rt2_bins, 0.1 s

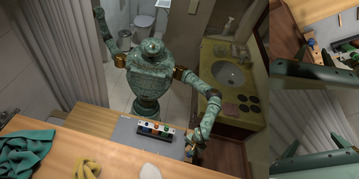R 108 -548 674, 87 -47 14, -40 -85 -35, 110. L 580 390 202, 1 -1 -100, -54 -84 0, 52. Base. Camera 1043 144 1213, -62 -17 -76, -28 96 2

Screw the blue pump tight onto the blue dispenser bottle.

0 128 128 128 128 128 128 0 129 130 125 128 127 134 133 128 128 128
